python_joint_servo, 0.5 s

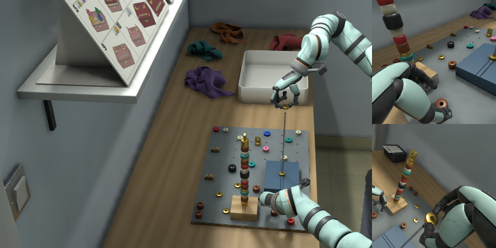R joints 139 61 -79 110 119 -82 99, 503 0 295, -7 25 -97, 97 25 0, 9, tips 15 24 91, 15 52 92, 5 38 53. L joints 57 81 -40 119 105 -46 49, 521 168 53, -21 -54 -82, -93 36 0, 25, tips 13 -13 104, 13 -65 105, 5 -37 62. Torso joints 99. Base. Camera 516 1463 1176, 17 -83 -54, -98 -17 -5
right.servo_j([2.425, 1.068, -1.374, 1.917, 2.084, -1.423, 1.728])
right.gripper.move(0.009)
right.move_thumb(0.015, 0.024, 0.091)
right.move_index(0.015, 0.052, 0.092)
right.move_middle(0.005, 0.038, 0.053)
left.servo_j([1.003, 1.417, -0.702, 2.074, 1.828, -0.806, 0.852])
left.gripper.move(0.025)
left.move_thumb(0.013, -0.013, 0.104)
left.move_index(0.013, -0.065, 0.105)
left.move_middle(0.005, -0.037, 0.062)
torso.move(0.099)
base.move(0.000, 0.000, 0.000)

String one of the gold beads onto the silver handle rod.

right.servo_j([2.429, 1.065, -1.382, 1.940, 2.062, -1.415, 1.772])
right.gripper.move(0.006)
right.move_thumb(0.014, 0.023, 0.090)
right.move_index(0.015, 0.048, 0.090)
right.move_middle(0.005, 0.037, 0.055)
left.servo_j([1.003, 1.418, -0.701, 2.074, 1.827, -0.806, 0.853])
left.move_thumb(0.013, -0.013, 0.105)
left.move_index(0.013, -0.066, 0.105)
